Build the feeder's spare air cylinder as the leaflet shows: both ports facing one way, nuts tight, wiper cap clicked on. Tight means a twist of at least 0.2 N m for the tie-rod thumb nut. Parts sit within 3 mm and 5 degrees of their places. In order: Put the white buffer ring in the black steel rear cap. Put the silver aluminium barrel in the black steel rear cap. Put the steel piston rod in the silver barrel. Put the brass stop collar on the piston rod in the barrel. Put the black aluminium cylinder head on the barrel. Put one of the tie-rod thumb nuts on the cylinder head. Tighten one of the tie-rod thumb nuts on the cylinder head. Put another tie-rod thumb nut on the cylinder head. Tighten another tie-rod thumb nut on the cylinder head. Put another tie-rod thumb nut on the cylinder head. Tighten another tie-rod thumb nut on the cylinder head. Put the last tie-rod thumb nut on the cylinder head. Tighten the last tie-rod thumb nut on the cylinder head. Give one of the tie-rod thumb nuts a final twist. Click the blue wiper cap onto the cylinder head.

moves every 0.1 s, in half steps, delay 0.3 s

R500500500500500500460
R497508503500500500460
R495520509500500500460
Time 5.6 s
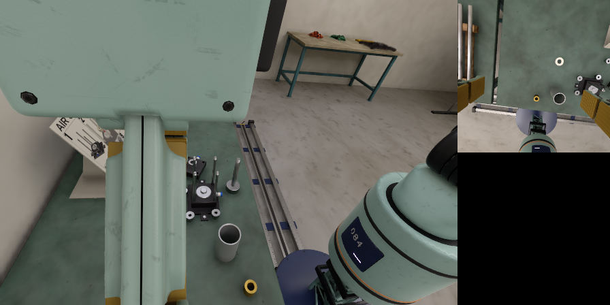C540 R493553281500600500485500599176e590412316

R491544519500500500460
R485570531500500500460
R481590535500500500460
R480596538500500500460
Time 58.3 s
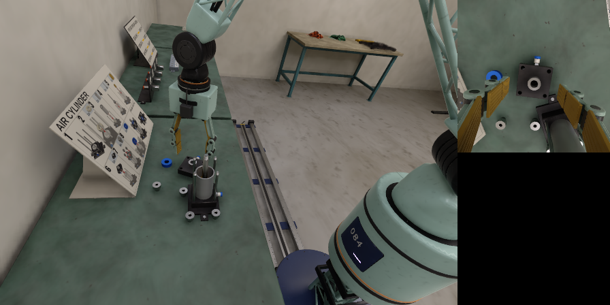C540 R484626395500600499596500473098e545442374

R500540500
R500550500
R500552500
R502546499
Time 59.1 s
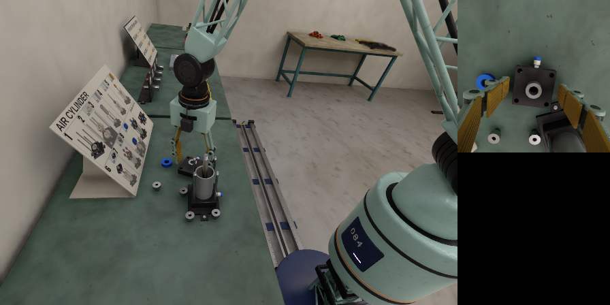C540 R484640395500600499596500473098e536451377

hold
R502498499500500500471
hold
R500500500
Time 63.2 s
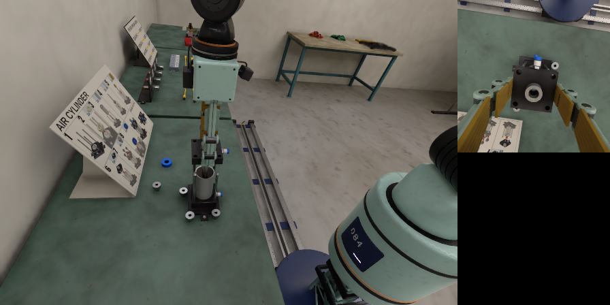C540 R498594362500600500515500401079e573419349

R500528500
R502520499
R502520499
R500526500
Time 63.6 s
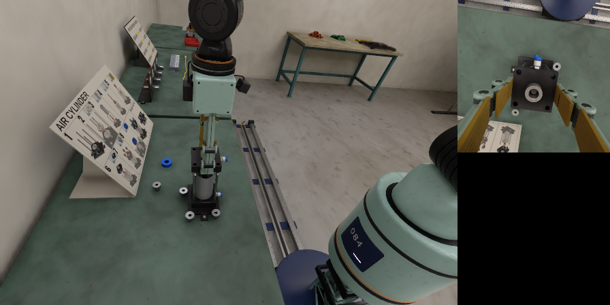C540 R497602362500600500515500401079e567422350

R498526501
R498520501
R500514500
R499512498
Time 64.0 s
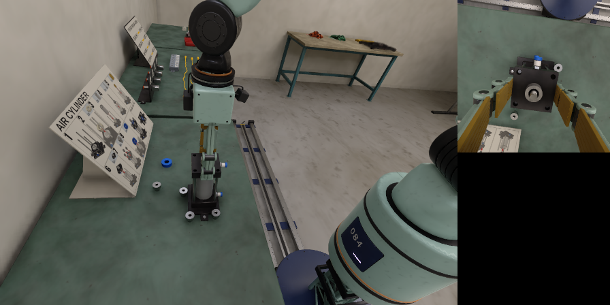C540 R498607362500600500515500401079e563425351

hold
R500500500
hold
hold
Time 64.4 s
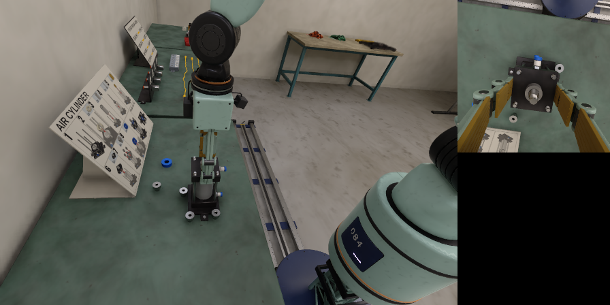C540 R498610362500600500515500401079e561426351

R500502500500500500511
hold
hold
hold
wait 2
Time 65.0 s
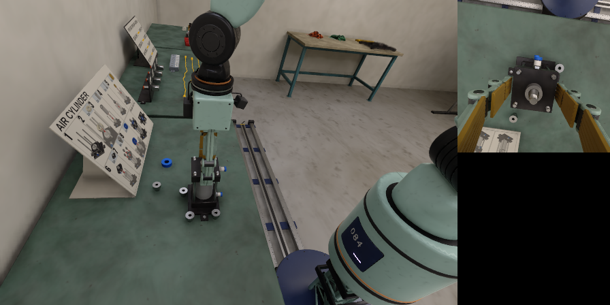C540 R498610362500600500515500401090e561426352

R500484500
R500464500
R500432500
R496412502
R484416503
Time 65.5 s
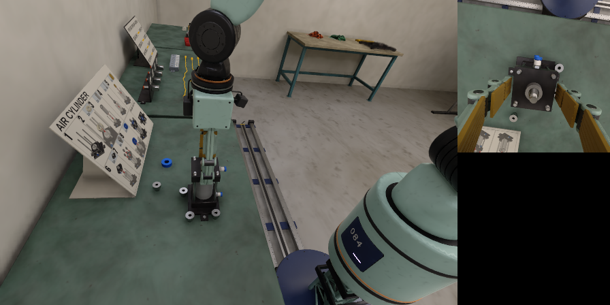C540 R498607362499600500515500401090e564424351

R467440504499498498460
R434484506499498498460
R416520509499498498460
R427562509501498497460
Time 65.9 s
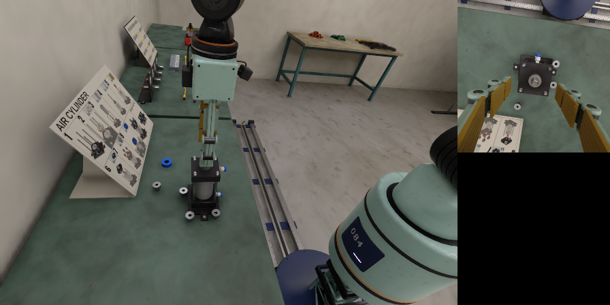C540 R494590363499600500516500401090e574418349

R454588505500498500464
R480604500502496504500
R492612501
R500612500500498504500
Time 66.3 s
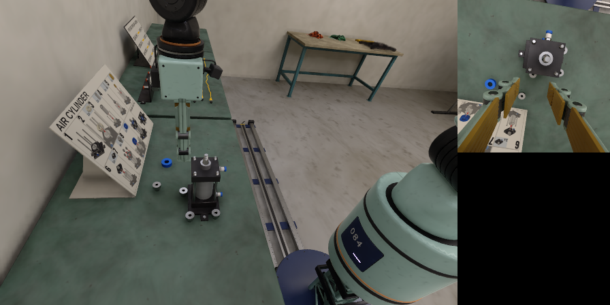C540 R480600364502600500517500401044e557428352

R503604501
R501580502
R502550499501498502500
R502522499
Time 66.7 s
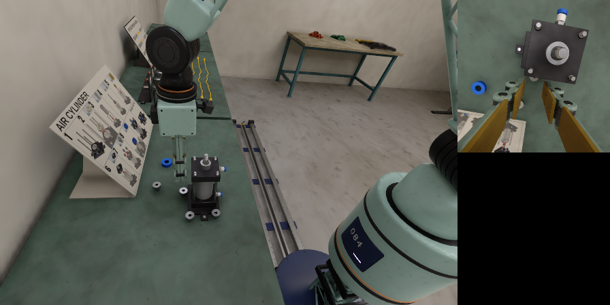C540 R479623364501600500519500402037e542440354

R502508499
hold
hold
R502510499
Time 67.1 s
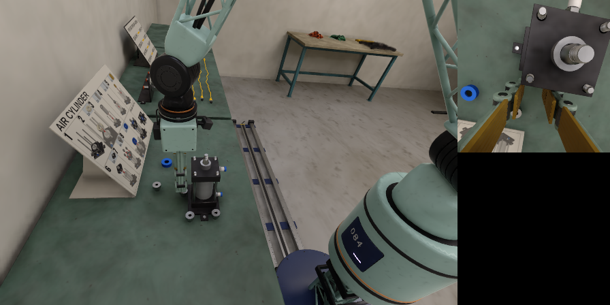C540 R479630364501600500520500402037e538444355

R504520500
R507530501
R510532502
R507528501
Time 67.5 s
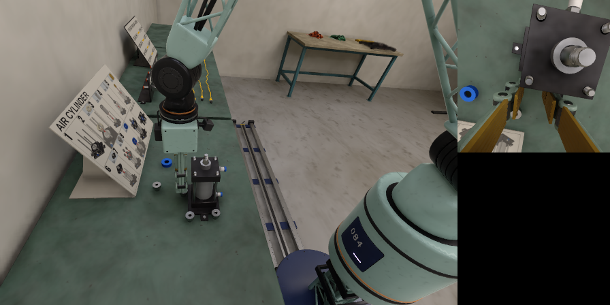C540 R480633364500600500520500402037e537445355

R503520501
R500510500
hold
hold
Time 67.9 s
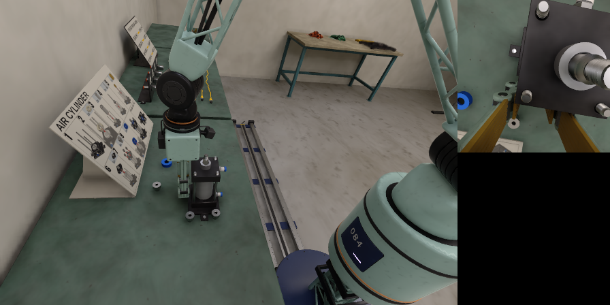C540 R481638365500600500520500402037e534448356

R500498500501500502479
R500500500
hold
hold
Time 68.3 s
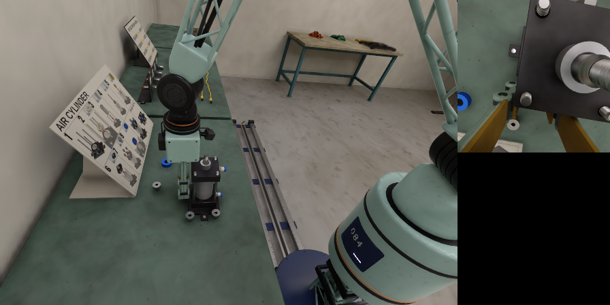C540 R481638365500600500520500402037e534448356

hold
hold
hold
hold
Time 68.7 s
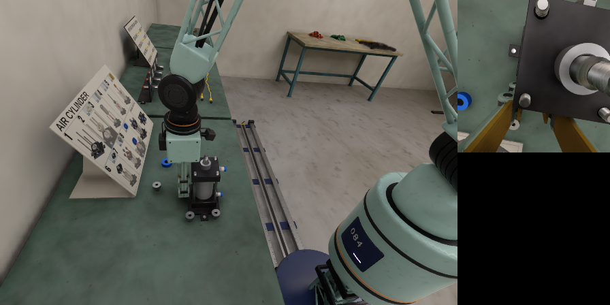C540 R481639365500600500520501402025e534448356

R500484500
R498464501
R494438501
R487420501
R489402500
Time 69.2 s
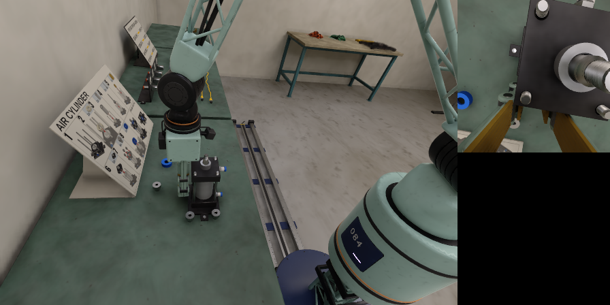C540 R481635365499600501520501402025e536446355

R496392500499500498500
R500394500
R500406500499492498500
R498440501499466498500
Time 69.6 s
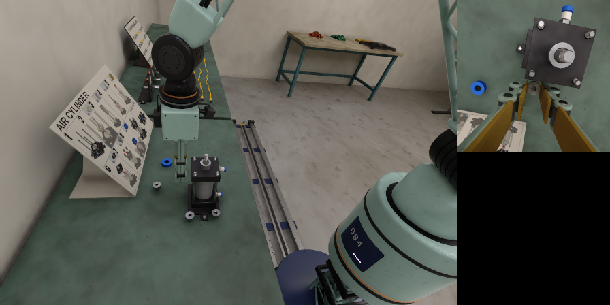C540 R479615365499600501520501402025e549435353

R498472501501438497500
R498490501499424498500
R502490499499424498500
R500488500500426500500
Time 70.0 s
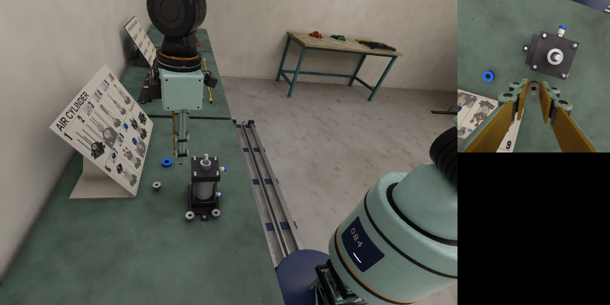C540 R479601365499600500543501410025e558428352

R500490500500426500500
R500492500500424500500
R500492500500424500500
R500490500500424500500
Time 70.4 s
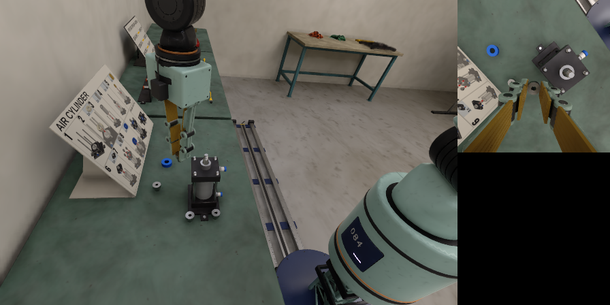C540 R479598365500600500585500448025e559427352

R500490500500424500500
R500492500500424500500
R503492501500424500500
R503492501500424500500
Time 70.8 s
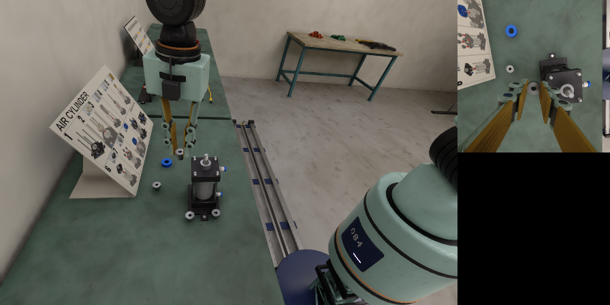C540 R479597365499600500600501503025e560427352

R503494501500424500500
R503494503502424499500
R503494503502424499500
R505494502500424500500
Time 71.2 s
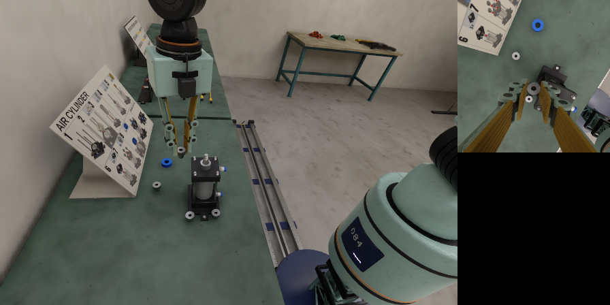C540 R480595365500600499582501557025e561426352

R505496502499424498500
R505496502500424500500
R505496502500424500500
R508496503500424500500
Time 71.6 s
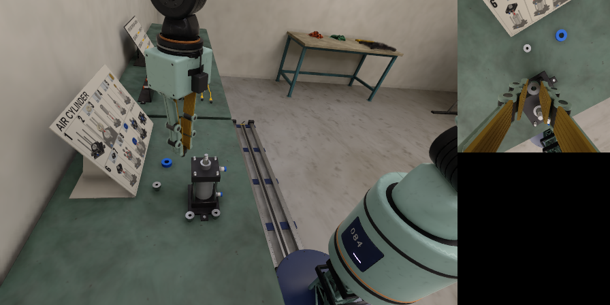C540 R481594365500600500537500593025e562425352

R506498504500424500500
R506498504500424500500
R508498503502424499500
R508498503502424499500
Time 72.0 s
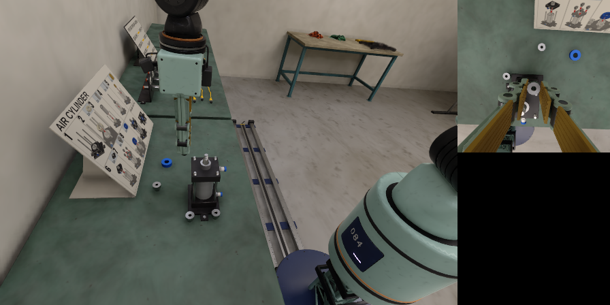C540 R482593366500600500480500598025e564424352

R507500501500424500500
R508500503499424498500
R506500504500424500500
R506498504500424500500
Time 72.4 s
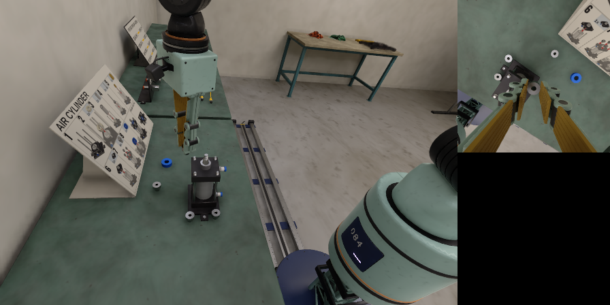C540 R484593367500600500430500571025e564424352

R508500503500424500500
R508500503500424500500
R506500504500424500500
R506500504500424500500
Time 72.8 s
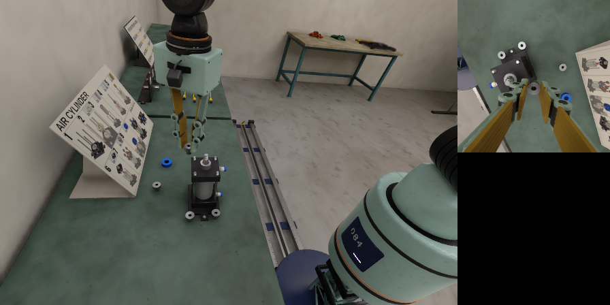C540 R485593367500600500402500521025e565423352

R508502503500424500500
R508502503500424500500
R508502503500424500500
R508502503500424500500
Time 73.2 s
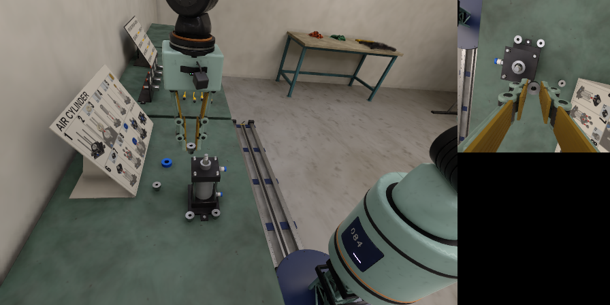C540 R487593368500600500407500464025e566423353

R507504501502426499500
R505504502502440499500
R503504501500456500500
R501500502500476500500
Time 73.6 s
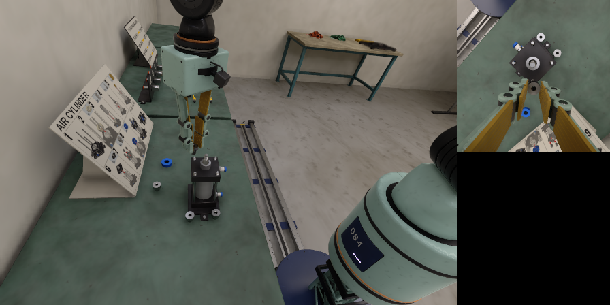C540 R488594369500600500441500419025e567423353

R500500500
R499500498500500500500
hold
hold
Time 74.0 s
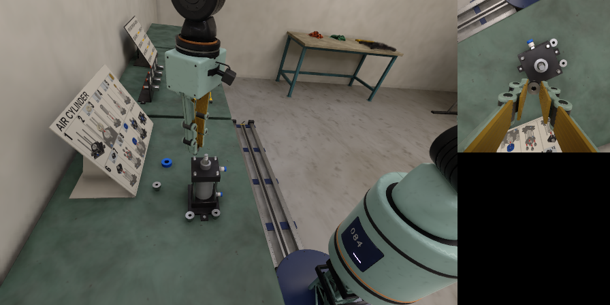C540 R489595369500600501459500409025e567423353

R500508500
R500514500
R500518500
R503514501
R500512500
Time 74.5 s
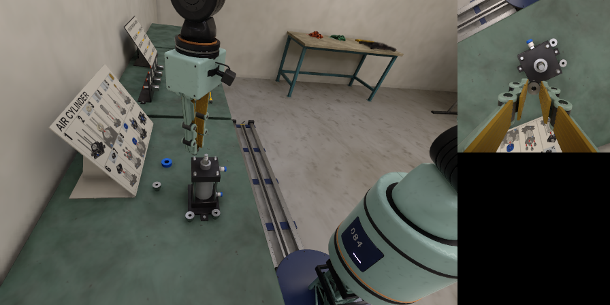C540 R489596369500600500459500409025e566423353

R500510500
R500506500500498500500
hold
hold
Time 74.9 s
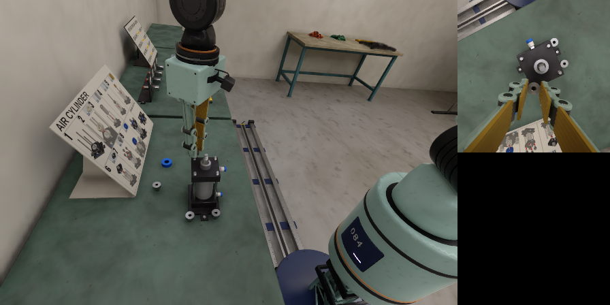C540 R489599369500600500459500409025e564424353

R498502501500534500500
R498502501500570500500
R498502501500582500500
R500502500501582502500
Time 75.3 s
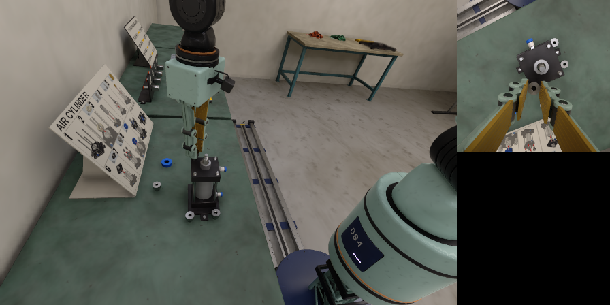C540 R489599369500600500457500410025e564425354

R500502500501582502500
R498502501500582500500
R498502501500582500500
R498502501500582500500
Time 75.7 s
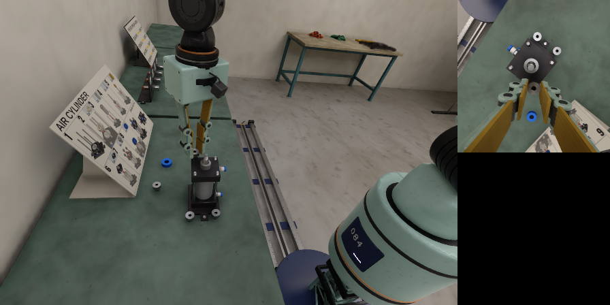C540 R489599369500600501413500451025e564424353

R500502500501582502500
R500502500500582500500
R500502500500582500500
R498502501500582500500
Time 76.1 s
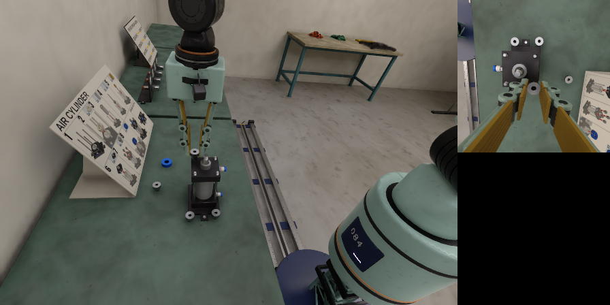C540 R489599369501600501401501510025e564425353

R500502500501582502500
R500502500500582500500
R500502500500582500500
R500502500500582500500
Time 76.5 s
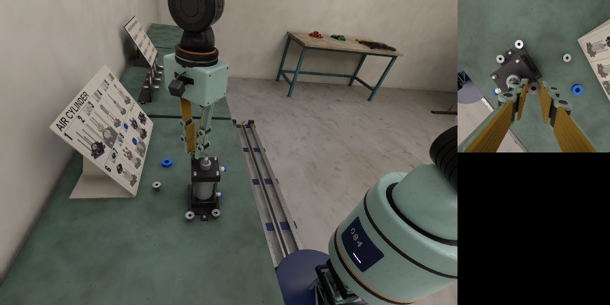C540 R489599369501600500425500566025e563425354

R500502500501580502500
R500502500501580502500
R500502500500582500500
R498502501500582500500
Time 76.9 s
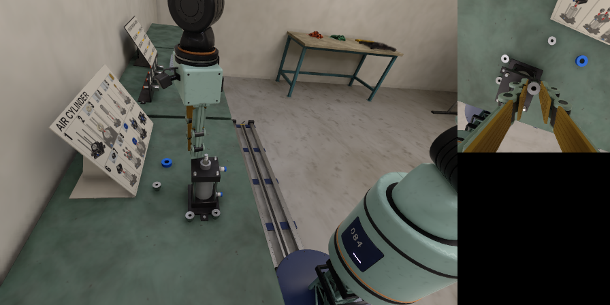C540 R489599369501600500478500598025e563425354

R500502500500582500500
R500500500500582500500
R500500500500582500500
R500500500500582500500
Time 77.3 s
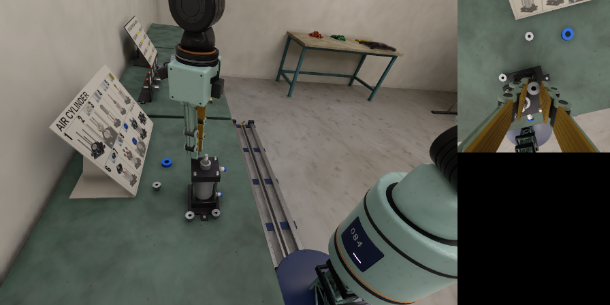C540 R489599369500600500538500592025e564425354

R500500500500582500500
R500500500500580500500
R500500500500580500500
R500500500500580500500
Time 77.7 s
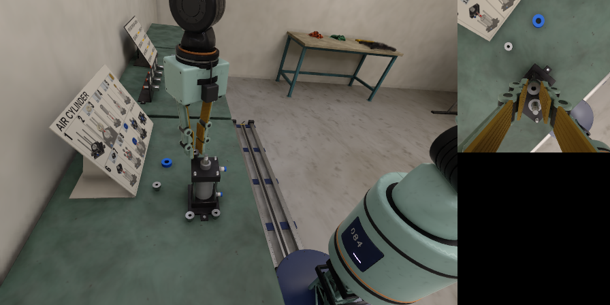C540 R489599369500600500585500553025e564425354

R498500501500582500500
R500500500500582500500
R498500501500582500500
R500500500500582500500
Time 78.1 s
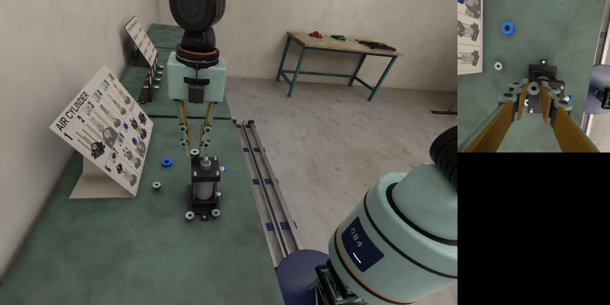C540 R489599369500600500600500494025e564425354

R498500501500580500500
R500500500500580500500
R498500501500582500500
R500500500501582502500
